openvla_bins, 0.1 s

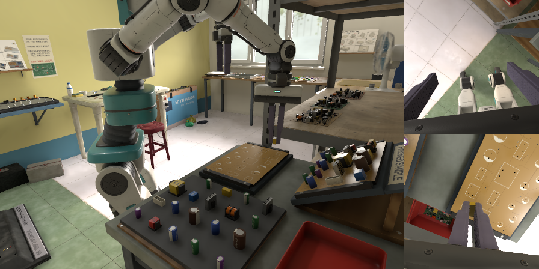R 228 13 769, 3 94 33, -93 -9 35, 10. L 93 -283 1077, 4 94 34, 16 33 -93, 128. Base. Camera 1217, -4 -94 -34

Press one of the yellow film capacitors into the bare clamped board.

131 135 132 128 140 132 0 128 128 128 128 128 128 255 128 128 128
